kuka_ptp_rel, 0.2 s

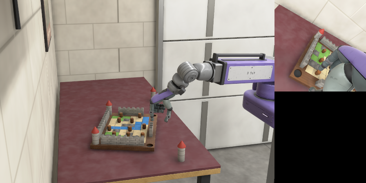R joints -14 96 20 -24 -68 42, 638 89 136, -1 0 -100, 91 -42 -1, 22, tips 15 19 122, 15 76 123, 6 36 86, -9 32 78, -18 32 70. Torso joints 608. Base. Camera 1007 1290 672, -21 -92 -32, -97 23 -1

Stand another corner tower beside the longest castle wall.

PTP_REL {A1 -6.23, A2 -0.31, A3 2.1, A4 -4.97, A5 -4.98, A6 11.38}
GRIP(22.6)
